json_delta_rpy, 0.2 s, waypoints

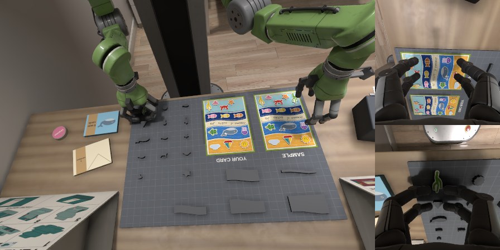R 358 -120 817, 12 0 -99, 0 100 0, 20, tips 19 -18 131, 18 18 131, -18 18 130, -18 -18 130. L 422 402 880, 0 0 -100, 100 0 0, 76, tips 18 46 147, 18 -46 147, -18 -46 147, -18 46 147. Base. Camera 730 114 1415, -47 -11 -88, 3 99 -15

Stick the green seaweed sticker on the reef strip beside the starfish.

{"right": {"position": {"x": -0.1, "y": 0.0, "z": -0.2}, "rotation": {"roll": 0.0, "pitch": 0.0, "yaw": 0.5}, "grip": 0.09, "thumb": {"thumb_x": 0.0, "thumb_y": 4.0, "thumb_z": 0.0}, "index": {"index_x": 0.0, "index_y": -5.0, "index_z": 0.0}, "middle": {"middle_x": 0.0, "middle_y": -4.0, "middle_z": 1.0}, "ring": {"ring_x": 0.0, "ring_y": 5.0, "ring_z": 1.0}}, "left": {"position": {"x": -0.2, "y": 0.5, "z": -0.5}, "rotation": {"roll": 0.1, "pitch": -0.1, "yaw": -0.9}, "grip": 0.61, "thumb": {"thumb_x": 0.0, "thumb_y": -0.4, "thumb_z": -0.1}, "index": {"index_x": 0.0, "index_y": -0.6, "index_z": -0.1}, "middle": {"middle_x": 0.0, "middle_y": -0.7, "middle_z": 0.0}, "ring": {"ring_x": 0.0, "ring_y": 0.4, "ring_z": 0.0}}, "base": {"forward": 0.0, "left": 0.2, "turn_left": 0.0}}
